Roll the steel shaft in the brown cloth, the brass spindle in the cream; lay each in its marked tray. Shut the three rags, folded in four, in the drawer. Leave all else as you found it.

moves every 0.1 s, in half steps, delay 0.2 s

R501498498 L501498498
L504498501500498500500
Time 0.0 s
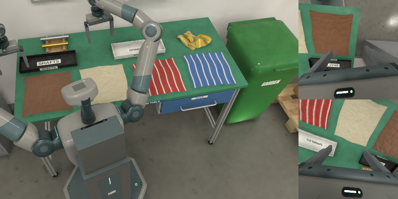C553 R441777566500600500410500455128e515729528 L331785506500600500410500455128e311733425

L507498506500494500492e500504515
L514498517500486500500e505502524
L523498528500476500492
L532498541500466500500
L539498551500458500493
L544496557500454500500
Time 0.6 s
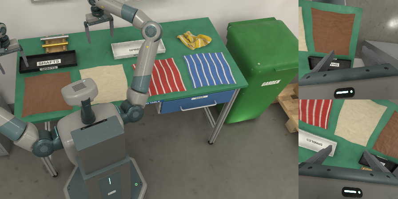C553 R441777566500600500410500456128e515729528 L332785508500600500413500450112e312733427

L547498560502452501492
L547498562502452501500
L547498560502450501492e542490564
L547498562502450501500e541494566
L547496562502450501492e544494565
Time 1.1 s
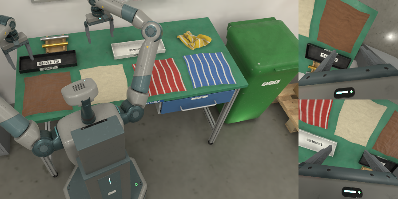C553 R441777566500600500410500456128e515729528 L340785519500600500432500427097e320729437

L547498562500450500500e550492563
L547498560500450500492e550496565
L547498560500450500500e550500565
L545496561502450501492e552502563
L545498561502452501500e557502562
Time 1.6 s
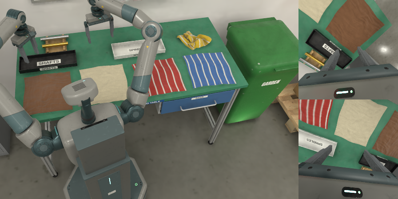C553 R441777566500600500410500456128e515729528 L349784531500600500460500408073e329728449

L545496561502452499493e554506564
L547498560502450501500e554510564
L547498560502450501494e556512566
L544498557500452500500e557512562
L539498553502458501500e555512556
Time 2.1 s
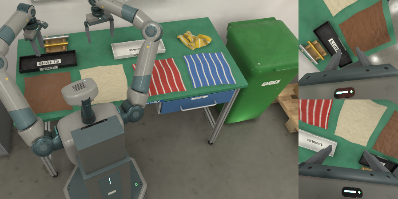C553 R442777566500600500410500456128e515729528 L358784544500600500493500400058e340728461

L531498543502466499500e542514548
L525498530502474499500e527516537
L513498518e513516527
L506498508500490500497
L502498501500496500497
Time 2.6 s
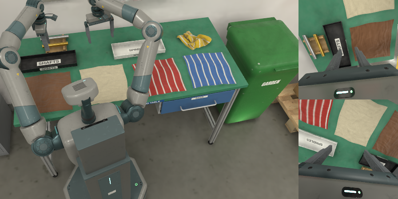C553 R442777566500600500410500456128e515729528 L365784554500600500520500402052e349730471

hold
hold
hold
hold
hold
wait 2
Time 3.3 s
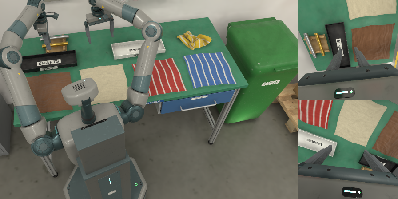C553 R442777566500600500410500456128e515729528 L366784555500600500524500403049e350731472

L499498496
L498498493
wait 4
L497498497 B500500499
L492498493500498500500 B500500497
L484498489 B500500493
L478498483500496500500 B500500490
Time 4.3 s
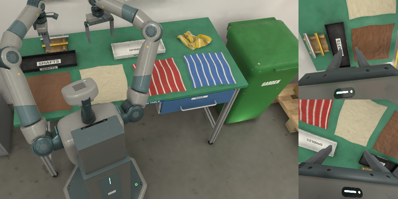C553 R442777566500600500410500456128e515729528 L366784555500600500524500403049e350731472

L473498479500494500500 B500500486
L464498475500492500500 B500500484
L458498471500490500500 B500500481
L453496468500490500500 B500500480
L447498466500488500500 B500500478
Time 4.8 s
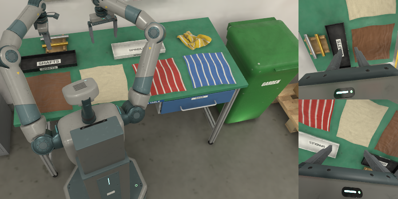C553 R447777566500600500409500459128e519729525 L367784556500600500523500403049e348730473

L444498465500488500500e464492467 B500500477
L442500462500488500500 B500500476
L444498463500488500500 B500500476
L446498463500488500500 B500500477
L447498466500488500500 B500500479
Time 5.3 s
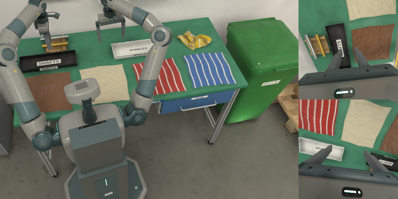C553 R460777565500600500406500467128e529729518 L368784556500600500523500403049e345728474

L449498468500490500500 B500500481
L455498470500490500500 B500500482
L462498474500492500500 B500500485
L469498478500494500500e485498481 B500500488
L475498484e489498486 B500500491
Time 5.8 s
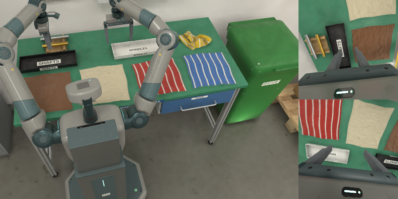C553 R469777564500600500404500474128e535729513 L367784556500600500523500403049e342727475

L482498489500496500500 B500500494
hold
hold
hold
hold
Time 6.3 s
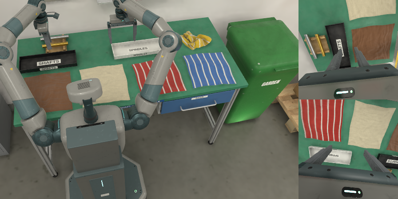C553 R474777563500600500403500476128e537729510 L367784555500600500524500403049e340727475

L498502506502500501500
L495506517504500501500e492518521
L491516539506500502500e482534539
L485524558510500503500e474552555
L481534580512500503500e479560565
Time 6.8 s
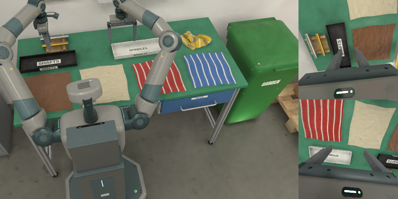C553 R474777563500600500403500476128e537729510 L366784558500600501524502403049e339728476

L478540596516500503500
L475544605518500503500
L476546610520500504500
L474546611519500506500
L473546613519500506497
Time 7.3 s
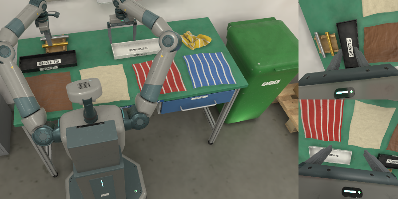C553 R473777563500600500403500476128e537729510 L362791574498600509524509403049e337737486

L473546615519500506497e530548563
L473546615521500506500e533550564
L473546615521500506500e535554565
L473546613521500506500
L475548605519500506500
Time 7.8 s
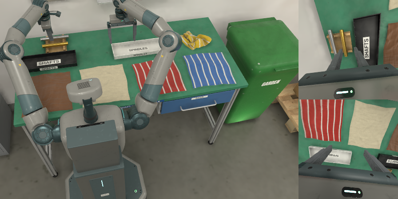C553 R474777563500600500403500476128e537729510 L357801596495598521523522405046e341746498

L479550594515500505500
L481554578513500504500e522572554
L484556560
L488554542
L492548529504500499500
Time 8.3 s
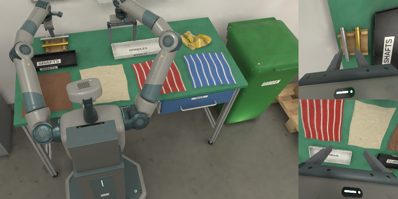C553 R474777563500600500403500476128e537729510 L353811615492595531523532408046e347757509

L495536517
L497526510
L497514503
hold
hold
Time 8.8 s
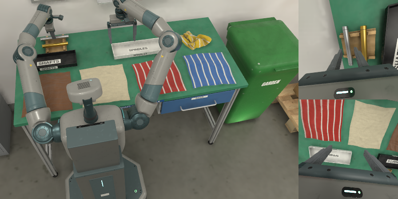C553 R474777563500600500403500476128e537729510 L351819621492594533523534409046e348765514

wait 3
L501498496
L503498497
hold
hold
L501500498
L500504500
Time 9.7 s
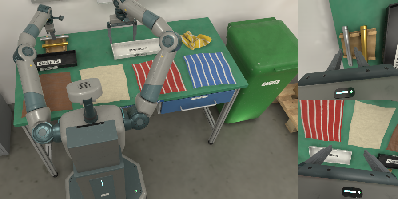C553 R474777563500600500403500476128e537729510 L352820621492594533523534409046e348766514

L500508500
L499512502
L498512501
L498514501
L498512501
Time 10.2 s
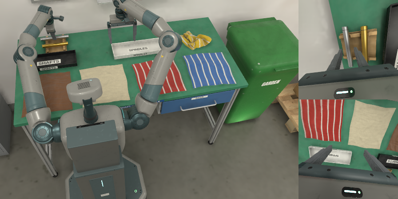C553 R474777563500600500403500476128e537729510 L352821622492594533523534409046e348766514

L498512501
L498512501
L499514502
L499514502
L499514504
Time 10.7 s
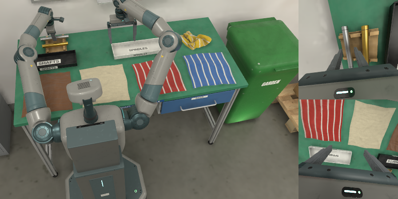C553 R474777563500600500403500476128e537729510 L351824622492594533523534409046e348768515

L497514503
L497512503
L498512501
L498512501
L498512501
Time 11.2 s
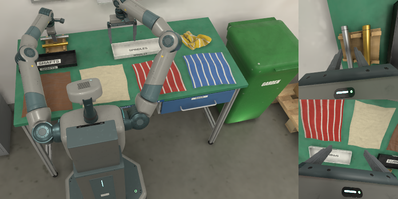C553 R474777563500600500403500476128e537729510 L351827624492594533523534409046e348770516

L498512501
L499512502
hold
hold
hold
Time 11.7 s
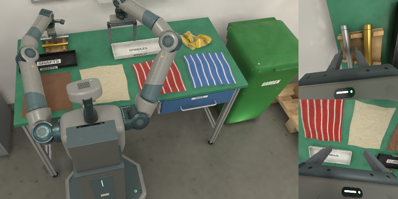C553 R474777563500600500403500476128e537729510 L351830625492594533523534409046e348772517

hold
L499500498500500500486
hold
hold
hold
L499496496500500500487
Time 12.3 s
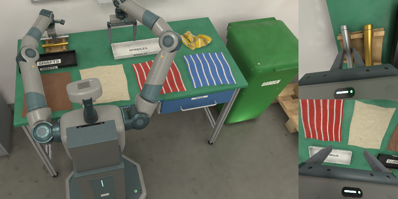C553 R474777563500600500403500476128e537729510 L351830625492594533523534409032e348772517

hold
hold
hold
L501496496502500501490
L501496496502500501490
L501496496502500501490
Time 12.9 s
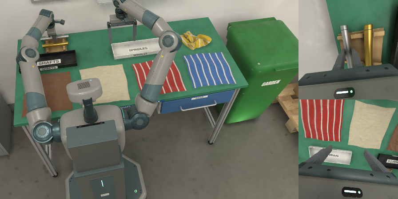C553 R474777563500600500403500476128e537729510 L351831625492594533523534409024e349772517

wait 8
L501494496
hold
hold
L502490494
L500484492
L501474488
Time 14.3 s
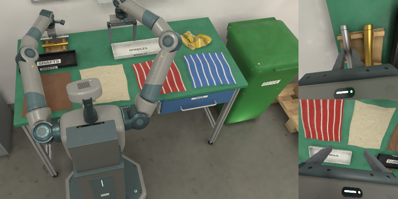C553 R474777563500600500403500476128e537729510 L351831625492594533523534409024e348772517

L502462486
L504450480500500500500
L505438474
L505436462498500499500
L506440445496500499500
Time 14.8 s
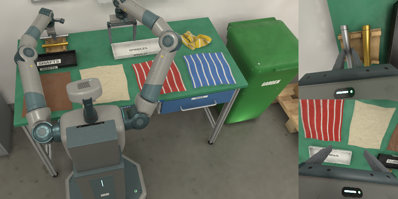C553 R474777563500600500403500476128e537729510 L351826623492594533523534409024e347770516

L507446427492500498500
L506452408488500497500
L508456394484500497500e459448448
L507460383482500497500e455448441
L509468378482500497500e452452438
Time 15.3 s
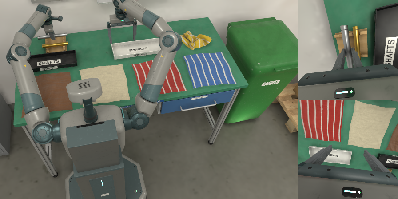C553 R474777563500600500403500476128e537729510 L352816612493595529523530407024e342761509

L508476373485500495500e448454435
L506486373485500495500e445462432
L507492371487500496500e446466430
L509498371487500496500e445474432
L509502371488500497500e447476430
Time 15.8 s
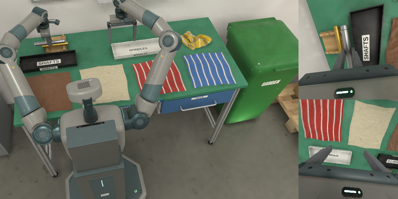C553 R473777563500600500403500476128e537729510 L354812589495598519524520405024e332750496

L509504371488500497500e449480433
L509504371488500497500e451484432
L509504371488500497500e453488434
L508504373488500497500e456490435
L508504373488500497500e458492436
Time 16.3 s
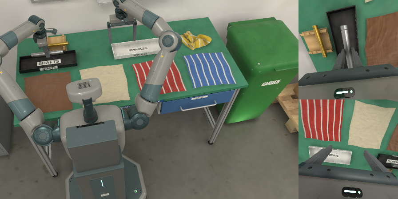C553 R473777563500600500403500476128e537729510 L355813564497599512524512404024e321745481

L508504373488500497500e460494436
L508506373488500499500e462498437
L509508378488500499500e456514445
L511516384490500497500e452528457
L512524395490500497500e454532464
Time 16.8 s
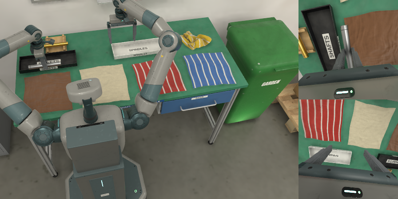C553 R473777563500600500403500476128e537729510 L357815538499600504524504403024e310743464

L512536408e461528468
L513546420e470522475
L515546434e477518479
L514542446e484514485
L512532458e488510490
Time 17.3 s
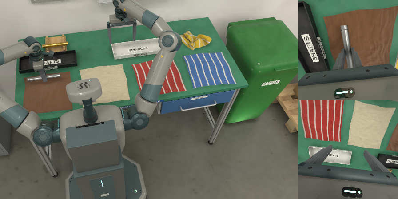C553 R473777563500600500403500476128e537729510 L359822522500600501524501403024e304748458

L509522469e493508496
Le496504499
hold
L501496496
hold
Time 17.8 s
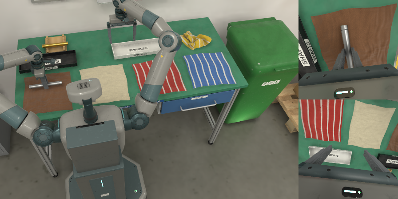C553 R473777563500600500403500476128e537729510 L360829515500600500524500403024e301750456

hold
hold
hold
L502496501
hold
hold
L501494498
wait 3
L501496498
L502500499
L502504499
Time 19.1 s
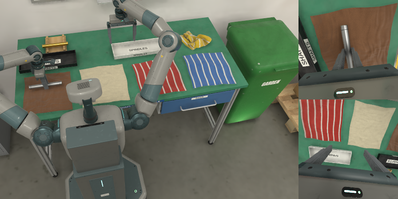C553 R473777563500600500403500476128e537729510 L360829515500600500524500403024e301750456

L502506499
L501508498
L501508498
L501510496
L501508496
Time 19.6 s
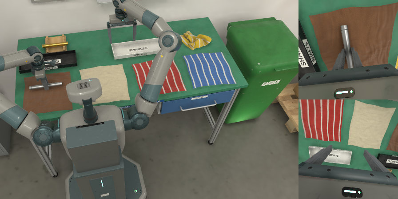C553 R473777563500600500403500476128e537729510 L360831515500600500524500403024e300751456

L502506499
L502504499
hold
L501500498
L501500498
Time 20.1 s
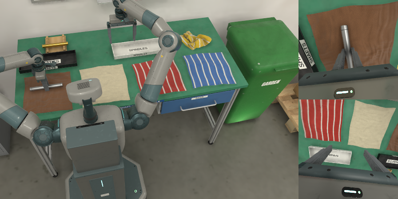C553 R473777563500600500403500476128e537729510 L361834515500600500524500403024e300752457

L501500498
L501500498
L501500498
L501500498
L502500499
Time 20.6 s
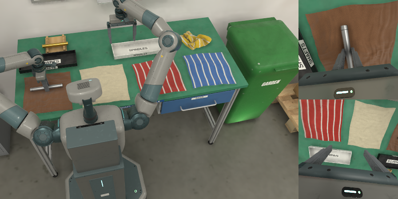C553 R473777563500600500403500476128e537729510 L360835515500600500524500403024e300753457

L501500498
L501502498
L501494498
hold
hold
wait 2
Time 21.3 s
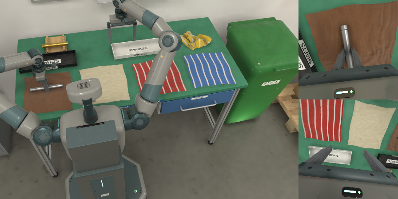C553 R473777563500600500403500476128e537729510 L360835515500600500524500403024e299753457

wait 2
L502496499499500502509
hold
L502502499500500500510
L501502498500500500504
hold
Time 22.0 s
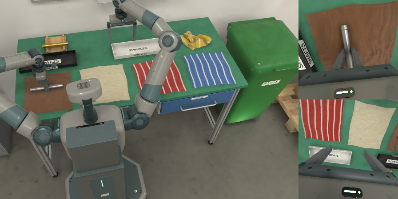C553 R473777563500600500403500476128e537729510 L361835515500600500524500403034e300753458

hold
hold
hold
hold
hold
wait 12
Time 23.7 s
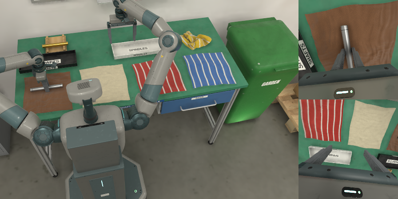C553 R473777563500600500403500476128e537729510 L361835515500600500524500403028e300753458

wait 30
L501500498500500500507
hold
hold
hold
L501500498502500501509
hold
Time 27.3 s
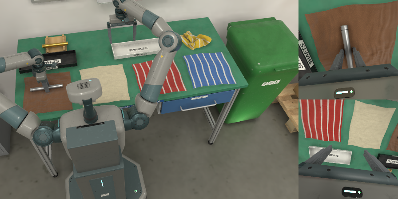C553 R473777563500600500403500476128e537729510 L361835515500600500524500403035e300753458

hold
hold
R493502496500504500497 L501492498
R483508493500510500489e492504512 L501480498
R465518490500518500500e483502516 L501462498
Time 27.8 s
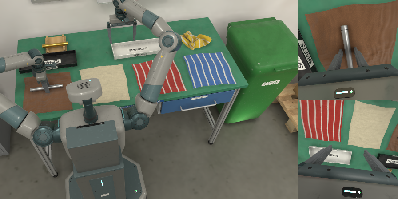C553 R473777563500600500403500476127e537729510 L361835515500600500524500403044e300753458

R450526485500526500490e475504520 L498446499
R432536482500536500500 L493440502
R419542478500542500492e452498521 L484440504
R413546479502546501500e447498524 L477454508
R411546478502548501493e449506531 L468468511
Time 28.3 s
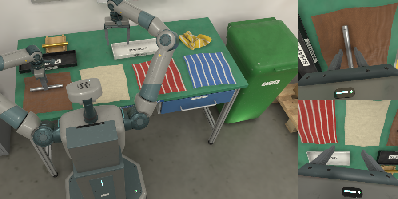C553 R465781561500600500400500492099e534729512 L360827515500600501524501403044e300751456

R411546476499550502500 L462482516
R411546476499550502493 L459492517
R411546476499550502500 L457496519
R411546476500550500492 L458496517
R411546476500550500500e419484499 L457496519
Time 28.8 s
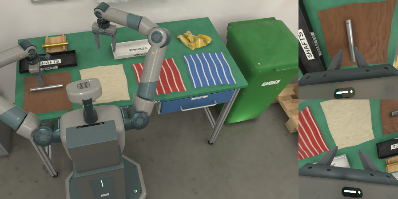C553 R448790557500600500403500524085e524729517 L353822518500600500524500403044e299752453

R413546477499550502493e416484496 L457496519
R413546477501550502500e418490501 L457496519
R413546477501550502493e425506515 L458496517
R413546477502548501500 L459496517
R413546479499548502493 L459498517e496506499
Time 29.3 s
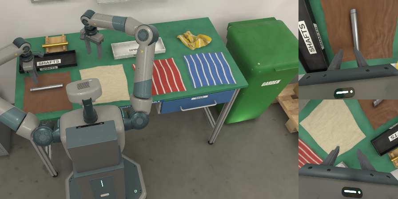C553 R430800553501600500417501555063e508725516 L344822522500600500524500403044e296755452

R413546479499548502500 L459496519
R413546477499550502493 L457496519
R413546477502550501500 L459496517
R415546477502548501496e404506486 L459498517
R419546478502544501500e406508487 L466500515
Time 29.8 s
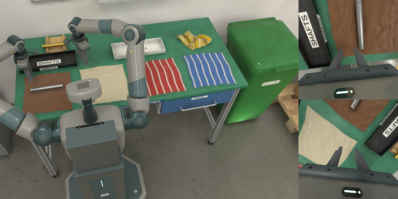C553 R411810548500600500442500581049e488726517 L335822526500600500524500403044e295757451

R423546479499538502500e412512489 L471504512
R428546481499532502500 L481512507
R432546482499526502500 L491518504
R436546483501520502500 L496522501
R439544482501516502500e439532509 L500522500e491522510
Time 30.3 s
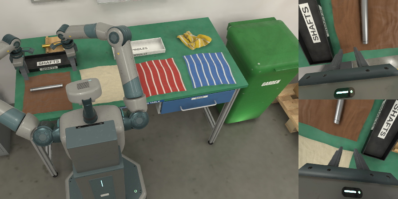C553 R397818545501600500463500593045e474728515 L330823529500600500524500403044e294759451

R446542484501514502500e449538518 L502522501e490526512
R452536486500512500500e456538521 L502520499e488528511
R464528489500510500500e467532520 L502516499e491522510
R476520491e477526516 L502510499
R485510494
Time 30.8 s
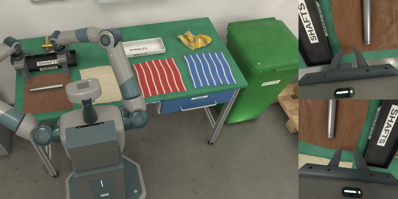C553 R385827542500600500474500596045e463733516 L329828529500600500524500403044e292762452

hold
R501500498
R502498499
hold
hold
hold
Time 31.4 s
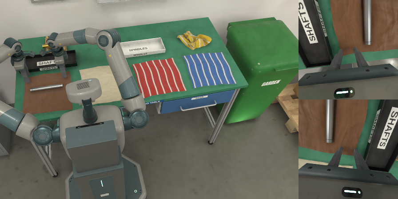C553 R382829542500600500475500597045e460736518 L329829529500600501524501403044e291764453

hold
R505496497
hold
R505496497
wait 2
R502498501 L502498501
R501498504 L501498504 B498500500
R499498510 L499498510 B495500500
R499498516 L497498516 B491500500
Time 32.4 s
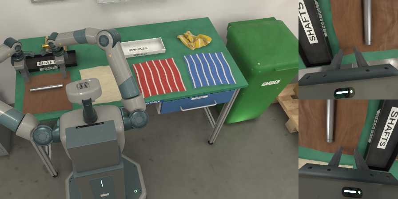C553 R383829541500600500475500597045e461735518 L329829529500600501524501403044e291764453

R498496522 L496496522 B489500500
R495498530 L496496528 B487500500
R492498535 L494498534 B486500500
R491500539 L493500538 B485500500
R493498538 L493498540 B484500500
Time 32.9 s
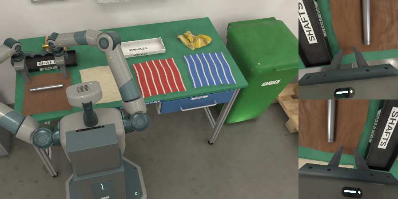C553 R383828541500600500475500597045e461737515 L329829528500600500524500403044e293764451

R493498538 L493498540 B484500500
R493498538 L493498538 B485500500
R494498536 L494496536e518494532 B487500500
R492500533 L494498534 B488500500
R496500528 L494498527 B490500500
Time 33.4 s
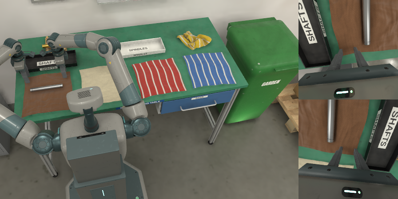C553 R383828541500600500475500597045e461742511 L329829528500600500524500403044e297764449

R496498520 L496498520 B493500500
R499498512 L499498512 B496500500
L500498508
hold
hold
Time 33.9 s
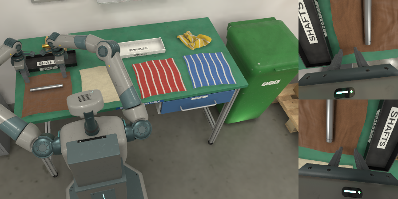C553 R383829542500600500475500597045e460745508 L329829529500600500524500403044e301763449

hold
R503504497 L503502497
R503510497e500516515 L503510497
R503520497e504522522 L503520497
R503526497e505526524 L503526497
